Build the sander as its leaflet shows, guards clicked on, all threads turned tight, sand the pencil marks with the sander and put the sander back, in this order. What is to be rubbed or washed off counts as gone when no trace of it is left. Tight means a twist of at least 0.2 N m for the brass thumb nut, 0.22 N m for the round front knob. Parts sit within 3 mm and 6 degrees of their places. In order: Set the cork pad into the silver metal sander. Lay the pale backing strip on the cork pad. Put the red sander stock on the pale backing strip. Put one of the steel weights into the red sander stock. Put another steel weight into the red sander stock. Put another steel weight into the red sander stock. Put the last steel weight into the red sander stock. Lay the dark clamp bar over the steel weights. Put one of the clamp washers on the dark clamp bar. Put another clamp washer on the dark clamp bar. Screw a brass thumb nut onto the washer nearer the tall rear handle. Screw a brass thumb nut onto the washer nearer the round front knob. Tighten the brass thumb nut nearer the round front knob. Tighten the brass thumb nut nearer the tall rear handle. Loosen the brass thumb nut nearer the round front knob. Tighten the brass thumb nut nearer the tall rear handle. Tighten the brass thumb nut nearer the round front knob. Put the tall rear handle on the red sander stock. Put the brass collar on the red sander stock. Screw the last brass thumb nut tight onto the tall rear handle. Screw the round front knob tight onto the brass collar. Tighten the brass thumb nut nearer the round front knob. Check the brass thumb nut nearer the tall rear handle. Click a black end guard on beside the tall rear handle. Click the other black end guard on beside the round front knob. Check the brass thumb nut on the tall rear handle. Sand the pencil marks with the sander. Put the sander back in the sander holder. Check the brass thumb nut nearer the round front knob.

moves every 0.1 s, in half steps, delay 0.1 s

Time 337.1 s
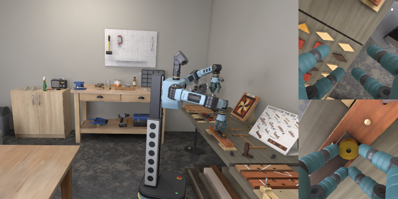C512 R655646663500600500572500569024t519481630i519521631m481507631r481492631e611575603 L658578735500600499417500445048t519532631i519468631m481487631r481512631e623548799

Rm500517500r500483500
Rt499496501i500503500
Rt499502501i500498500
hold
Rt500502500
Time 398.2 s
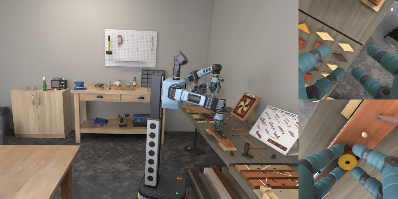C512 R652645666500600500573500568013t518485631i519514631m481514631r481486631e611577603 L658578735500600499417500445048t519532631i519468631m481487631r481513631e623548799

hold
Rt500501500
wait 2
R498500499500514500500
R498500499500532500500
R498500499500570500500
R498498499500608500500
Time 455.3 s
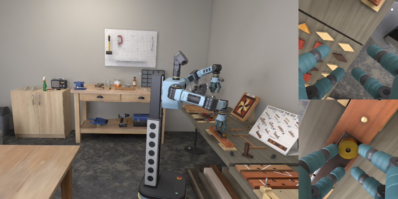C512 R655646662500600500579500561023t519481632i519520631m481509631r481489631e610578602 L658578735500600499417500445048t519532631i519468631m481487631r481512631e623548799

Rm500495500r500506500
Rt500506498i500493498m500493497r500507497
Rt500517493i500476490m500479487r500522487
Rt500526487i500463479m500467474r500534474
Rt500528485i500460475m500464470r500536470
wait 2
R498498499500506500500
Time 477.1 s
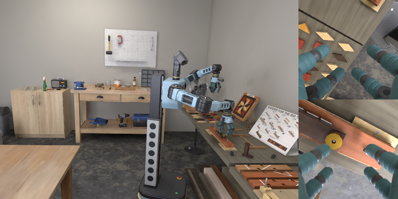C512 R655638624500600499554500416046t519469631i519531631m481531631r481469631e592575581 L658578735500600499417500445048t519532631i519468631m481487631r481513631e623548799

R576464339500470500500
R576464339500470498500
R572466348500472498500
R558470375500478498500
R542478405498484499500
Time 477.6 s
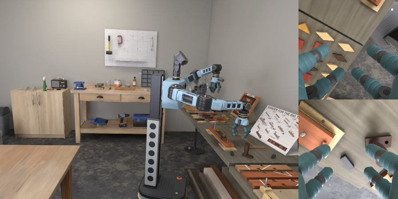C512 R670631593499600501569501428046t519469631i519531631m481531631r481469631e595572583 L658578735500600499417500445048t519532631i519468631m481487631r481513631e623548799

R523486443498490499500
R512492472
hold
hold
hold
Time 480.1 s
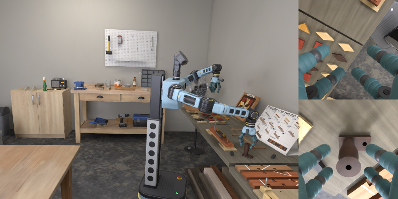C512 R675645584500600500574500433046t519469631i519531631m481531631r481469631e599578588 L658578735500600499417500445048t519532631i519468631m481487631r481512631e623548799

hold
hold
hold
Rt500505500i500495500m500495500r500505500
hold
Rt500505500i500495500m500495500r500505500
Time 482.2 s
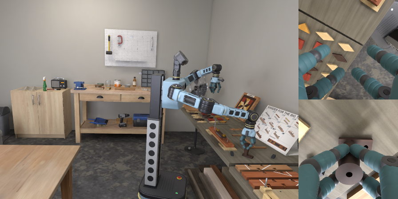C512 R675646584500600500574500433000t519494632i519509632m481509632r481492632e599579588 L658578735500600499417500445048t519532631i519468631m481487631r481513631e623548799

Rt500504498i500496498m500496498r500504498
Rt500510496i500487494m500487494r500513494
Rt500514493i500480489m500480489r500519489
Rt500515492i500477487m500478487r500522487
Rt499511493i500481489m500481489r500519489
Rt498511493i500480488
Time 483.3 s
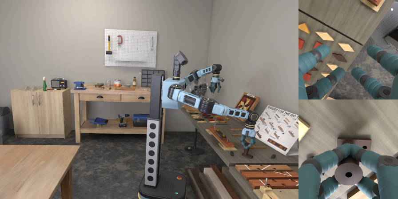C512 R675646584500600500574500433000t520499629i519505631m481502629r481496630e599578588 L658578735500600499417500445048t519532631i519468631m481487631r481512631e623548799

R496458501t498511494
R497440503t498512494
R495418512500502500500
R486394536500504500500
R474382568500508500500
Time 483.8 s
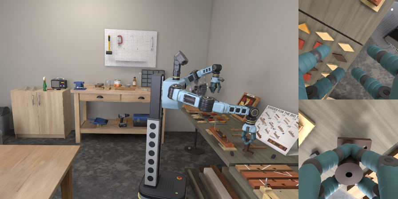C512 R675636585501600500574499433000t520500629i519506631m481502629r481496630e598573585 L658578735500600499417500445048t519532631i519468631m481487631r481513631e623548799

R459394609500510500500
R448414641500514502500t498510494
R441436661502516501500t498511494e499476496
R439448672502520501500e511476510
R438456676502524501500
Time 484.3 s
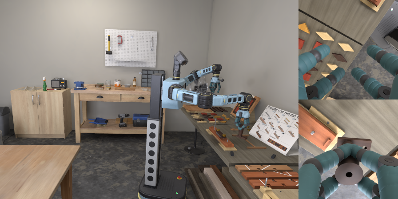C512 R667617608502600499568498427000t520500629i519506631m481502629r481496630e595567582 L657578735500600499417500445048t519532631i519468631m481487631r481512631e623548799

R439460678502532501500
R439466678502540500500
R441468679502546500500
R441472679500552500500
R443474679502556500500
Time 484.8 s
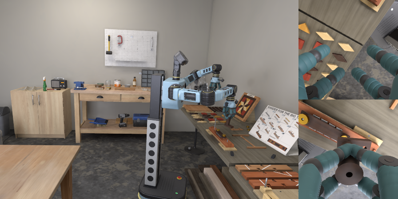C512 R657610643502600499549498413000t520500629i519506631m481502629r481496630e603564591 L658578735500600499417500445048t519532631i519468631m481487631r481512631e623548799

R446476672501558498500
R450480657501554498500
R459496619501542498500
R472512579502528500500
R483516541
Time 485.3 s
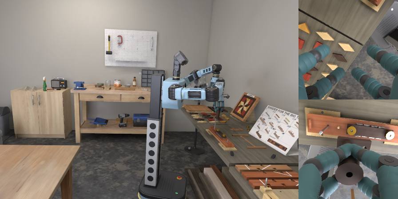C512 R648607673503600497516497401000t520501629i519507631m481502629r481496631e613561607 L658578735500600499417500445048t519532631i519468631m481487631r481512631e623548799

hold
hold
hold
hold
hold
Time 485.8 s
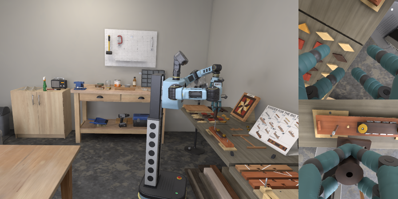C512 R646609677503600498511498401000t520501629i519507631m481502629r481495631e614562608 L658578735500600499417500445048t519532631i519468631m481487631r481512631e623548799

hold
R497500497
hold
hold
hold
R508500517498496500500
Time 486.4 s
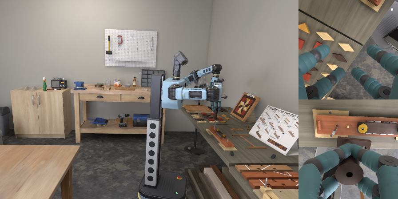C512 R646609677503600498512498401000t520501629i519507631m481502629r481495631e614562608 L658578735500600499417500445048t519532631i519468631m481487631r481513631e623548799

R517504535496490501500
R524508546496486501500
R521512542498486499500
R513508528
R505504513
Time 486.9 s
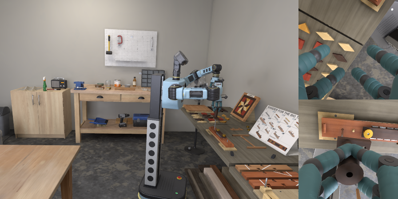C512 R650610683502600496518496402000t520501629i519507631m481502629r481495631e617562617 L658578735500600499417500445048t519532631i519468631m481487631r481512631e623548799

R499500504500498500500
hold
hold
hold
R498502499
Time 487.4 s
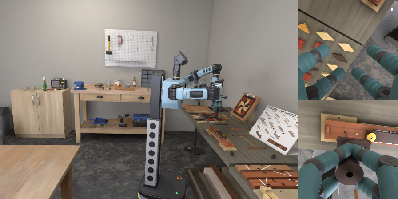C512 R651611685502600496520496402000t520501629i519507631m481502629r481495631e617562618 L658578735500600499416500445048t519532631i519468631m481487631r481512631e623548799

R498506499501500498500
R498510499
R498510499
R498512499
R498512499
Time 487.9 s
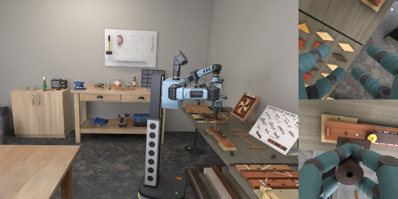C512 R651612685503600496520496402000t520501629i519507631m481502629r481495631e617563617 L658578735500600499417500445048t519532631i519468631m481487631r481513631e623548799

R498510499
hold
hold
hold
hold
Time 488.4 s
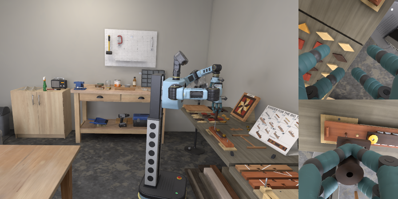C512 R651614685503600496520496402000t520501629i519507631m481502629r481495631e617564617 L658578735500600499417500445048t519532631i519468631m481487631r481512631e623548799

R498518499
R498540499
R498558499
R498566499
R498566499500500500500
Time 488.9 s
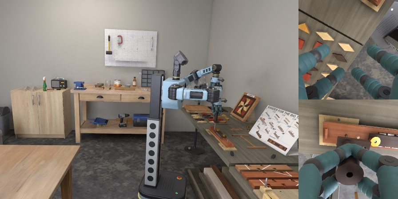C512 R651622685503600496520496402000t520501629i519507631m481502629r481495631e617567617 L658578735500600499417500445048t519532631i519468631m481487631r481512631e623548799

R496566499
R498562499
R496554499500498500500
R497536497
hold
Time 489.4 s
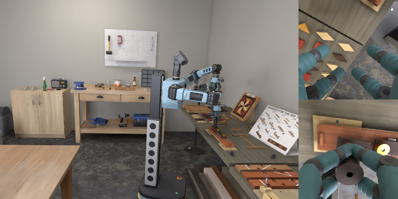C512 R651633685502600496520496402000t520501629i519507631m481502628r481495631e617573618 L658578735500600499417500445048t519532631i519468631m481487631r481512631e623548799

hold
R498500499
Rr500521487
hold
hold
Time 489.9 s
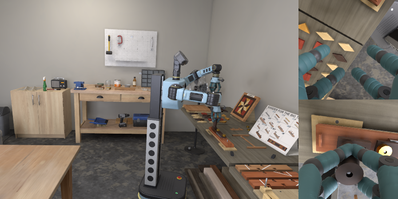C512 R651634685503600496520496402000t520501629i519508632m481501628r481494631e617573617 L658578735500600499417500445048t519532631i519468631m481487631r481512631e623548799

R498502499
R498504499
R498508499
R498510499
R498510499
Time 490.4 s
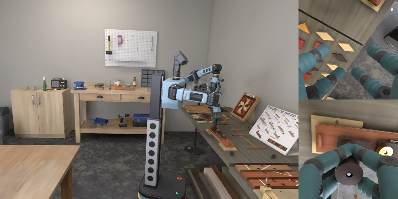C512 R651635685503600496521496402000t520501629i519508632m481501628r481494631e617573618 L658578735500600499417500445048t519532631i519468631m481487631r481513631e623548799

R498498499
hold
hold
hold
hold
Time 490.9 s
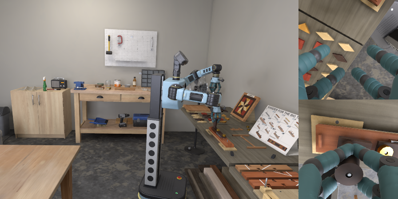C512 R651635685503600496520496402000t520501629i519510633m481501628r481494631e617573618 L658578735500600499417500445048t519532631i519468631m481487631r481512631e623548799

Ri500474485
hold
R498502499500502500500
R498506499
R498510499
R497512497
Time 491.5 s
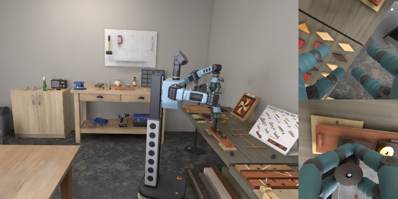C512 R651635685503600496520496402000t520501629i519510633m481501628r481494631e617573618 L658578735500600499417500445048t519532631i519468631m481487631r481512631e623548799

R497498497
Rm500486492
hold
Ri500476486
hold
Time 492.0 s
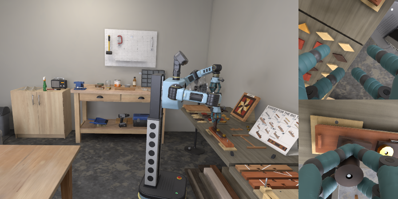C512 R651635685502600496520496402000t520502628i519509632m481500627r481493631e617573618 L658578735500600499417500445048t519532631i519468631m481487631r481512631e623548799

hold
hold
R498500499502500500500
R498504499
R498506500
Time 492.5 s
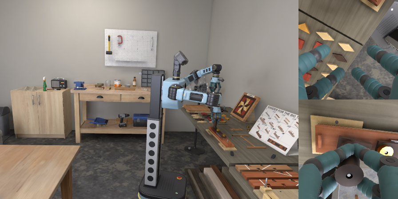C512 R651635685503600497520496402000t520502628i519510633m481500627r481492632e617574617 L658578735500600499417500445048t519532631i519468631m481487631r481513631e623548799

R498510499
R498498499
hold
hold
hold
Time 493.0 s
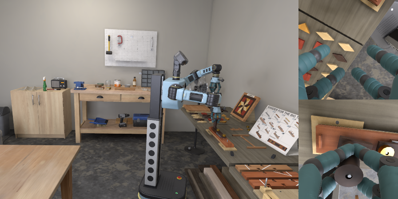C512 R651636685502600497520496402000t520502628i519510633m481500627r481491632e617574617 L658578735500600499417500445048t519532631i519468631m481487631r481512631e623548799

hold
hold
hold
R498502499500498500500
R498504499
R498508499
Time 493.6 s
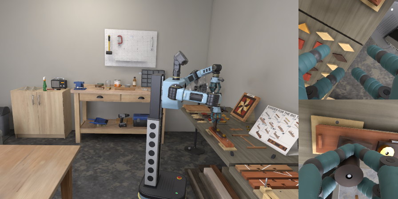C512 R651636685503600497520496402000t520502628i519510633m481500627r481491632e617574617 L658578735500600499417500445048t519532631i519468631m481487631r481513631e623548799

R498510499
R498498499
hold
hold
hold
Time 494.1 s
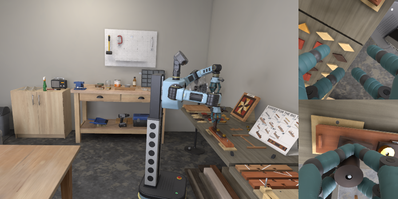C512 R651636685502600497521496402000t520502628i519510633m481500627r481491632e617574618 L658578735500600499417500445048t519532631i519468631m481487631r481512631e623548799

hold
hold
hold
hold
R496500499500498500500
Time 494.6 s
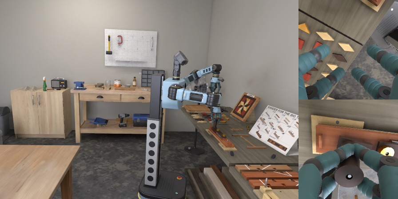C512 R651636685502600497520496402000t520502628i519510633m481500627r481491632e617574617 L658578735500600499417500445048t519532631i519468631m481487631r481513631e623548799

R495500497500496500500
hold
R498500499500496498500
R498500499
R498500499500502500500
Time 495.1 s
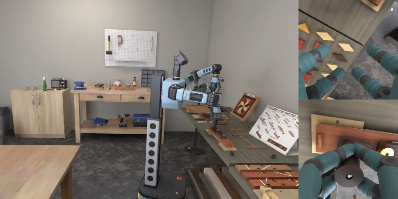C512 R651636685503600496523496403000t520502628i519510633m481500627r481493631e617574617 L658578735500600499417500445048t519532631i519468631m481487631r481512631e623548799

R498500499500506500500
R498500499500512500500
R498500499500514500500
R498500499500514500500
R496500499500512500500
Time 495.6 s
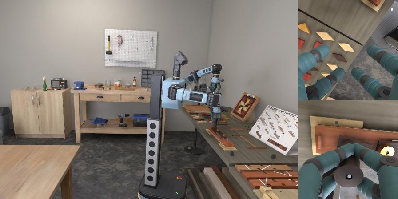C512 R651636685502600496516496401000t520502628i519510633m481500627r481491632e617574618 L658578735500600499417500445048t519532631i519468631m481487631r481513631e623548799

hold
R498500499500500500500
R498500499500492500500
R498500499500486500500
R498500499500484500500
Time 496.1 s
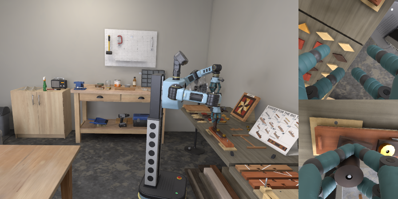C512 R651636685502600496516496401000t520502628i519510633m481500627r481491632e617574618 L658578735500600499417500445048t519532631i519468631m481487631r481512631e623548799

R498500499500482500500
R498500499500482500500
R498500499500486500500
hold
R498500499500498500500
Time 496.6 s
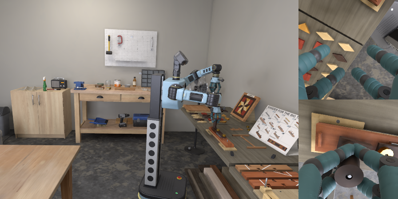C512 R651636685502600496527496404000t520502628i519510633m481500627r481491632e617574618 L658578735500600499417500445048t519532631i519468631m481487631r481513631e623548799

R498500499500504498500
R498500499500510498500
R498498499502516500500
R498500499502516500500
R498500499500508500500
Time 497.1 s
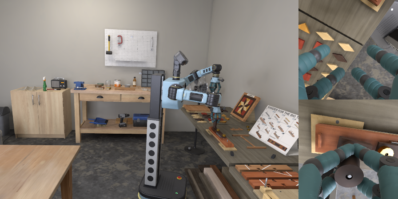C512 R651636685503600496520496402000t520502628i519510633m481500627r481491632e617574618 L658578735500600499417500445048t519532631i519468631m481487631r481512631e623548799

R496500499500500500500
hold
hold
hold
R498498499
R498494499
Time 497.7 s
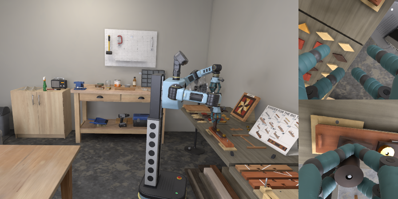C512 R651636685502600496520496402000t520502628i519510633m481500627r481491632e617574618 L658578735500600499417500445048t519532631i519468631m481487631r481513631e623548799

R498490499
R498486499t498508496i500477487m500490494r500522488
R498484499i500476487m500489494
hold
R498492499m500488494r500523487
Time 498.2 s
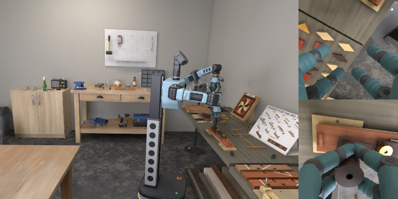C512 R651634685502600496520496402000t520502628i519511633m481500627r481491632e617573618 L658578735500600499417500445048t519532631i519468631m481487631r481513631e623548799

Rt498509496i500475486
Rr500524487
Rt499509495i500476486m500487493r500522487
Rr500523487
R498500499500494498500
R497506497500482498500t498509495r500524486
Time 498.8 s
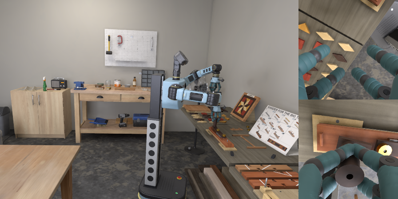C512 R651633685502600496520496402000t520502628i519509632m481500627r481492632e617573618 L658578735500600499417500445048t519532631i519468631m481487631r481513631e623548799

R499510496500476498500
R499508496500480500500
R498504499500488500500
hold
R498500499i500474485
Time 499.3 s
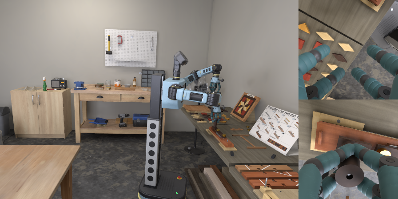C512 R651635685503600496532495405000t520502628i519511633m481500627r481492632e617573617 L658578735500600499417500445048t519532631i519468631m481487631r481512631e623548799

hold
hold
R498502499
R498506499
R498508499
R498510499
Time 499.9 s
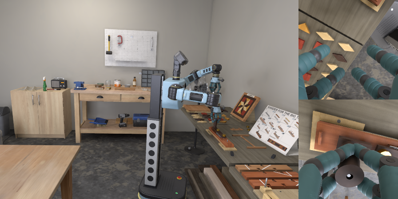C512 R651636685503600496532495405000t520502628i519511633m481500627r481492632e617573617 L658578735500600499417500445048t519532631i519468631m481487631r481512631e623548799

R498510499
R498510499
R498510499
R498510499
hold
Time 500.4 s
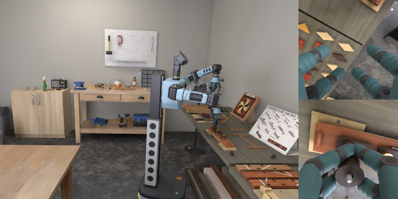C512 R651638685503600496532495405000t520502628i519511633m481500627r481491632e617574618 L658578735500600499417500445048t519532631i519468631m481487631r481513631e623548799

hold
R498498499
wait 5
R498500499
R497504497
hold
hold
R498498499
hold
hold
hold
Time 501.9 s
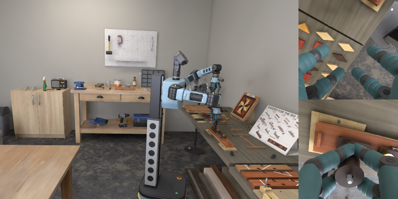C512 R651638685503600496532495405000t520502628i519511633m481500627r481491632e617574618 L658578735500600499417500445048t519532631i519468631m481487631r481512631e623548799

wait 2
Rt499505497i500484493m500492496r500514493
Rt500501500i500499500m500499500r500501500
Rt500498500i500502500m500502500r500498500
Rt500496500i500504499m500504500r500497499
Rt499488501i500506498m500512501r500494498
Rt498474502i500515498m500529503r500485498
Rt498470502i500512499m500533503
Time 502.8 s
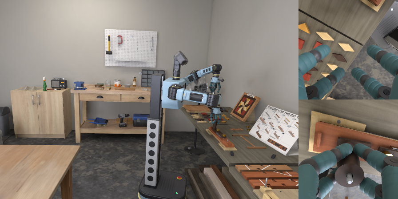C512 R651638685503600496532495405012t520490629i519518632m481510628r481484632e617574618 L658578735500600499417500445048t519532631i519468631m481487631r481512631e623548799

Rt498474500i500508499m500531501r500490499
Rt499492500m500508501
Rt500502501m500496501
Rt500506501m500491501
hold
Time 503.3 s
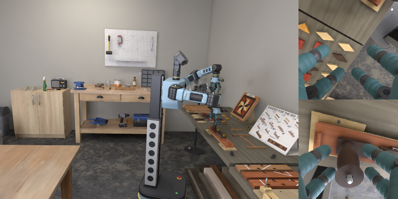C512 R651638685503600496532495405038t519472631i519526631m481529631r481474631e617574618 L658578735500600499417500445048t519532631i519468631m481487631r481513631e623548799

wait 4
Lt500501501i500499501m500498501r500502501
Lt500509502i500491502m500486504r500514504
Lt500520503i500479503m500467505r500533505
Lt500528500i500471500m500454501r500546500
Lt500522499i500473499m500458497r500542497
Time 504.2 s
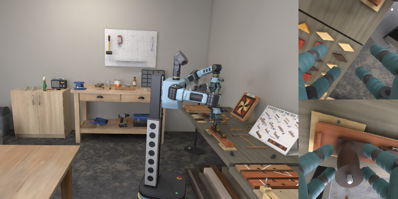C512 R651638685503600496532495405036t518473631i519526631m481526631r481474631e617574618 L658578735500600499417500445073t519545634i519456634m481469635r481530636e623548799

Lt500516497i500482497m500472495r500528495
hold
Li500497499
hold
R498496499
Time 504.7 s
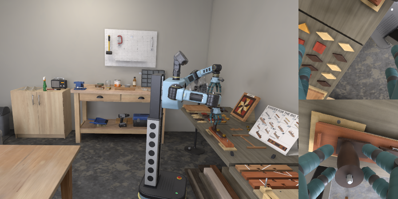C512 R651638685503600496532495405036t518473631i519526631m481526631r481474631e617574618 L658578735500600499417500445111t518566631i519434631m481434631r481565631e623548799

R498488499
R498476499
R498464499
R497448497
R494430493
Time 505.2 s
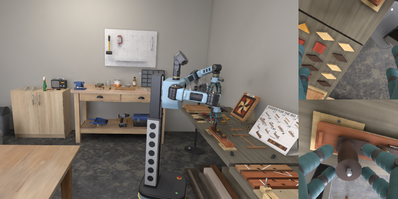C512 R651633685504600496532495405036t518473631i519526631m481526631r481474631e617572617 L658578735500600499417500445111t518566631i519434631m481434631r481566631e623548799

R486410479
R472386453
R458370430
R447362410500500502500
R442360399
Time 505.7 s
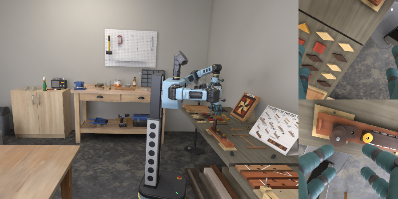C512 R646611676504600497532496405036t518473631i519526631m481526631r481474631e613563607 L658578735500600499417500445111t518566631i519434631m481434631r481566631e623548799

R442360391e436428409
R445362384e425422413
R447366379e411416417
R452370374e398418422
R457374368501500504500e390422430
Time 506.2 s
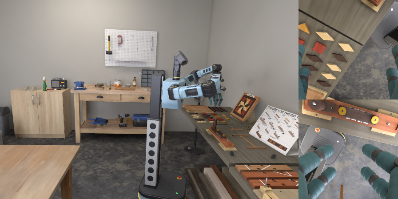C512 R636585653504600497532496405036t518473631i519526631m481526631r481474631e598548589 L658578735500600499417500445111t518566631i519434631m481434631r481566631e623548799

R464378363e387432441
R469382357e387442452
R472398352e391456461
R475430348501500504500e402482460
R479482363501500504500e420512460
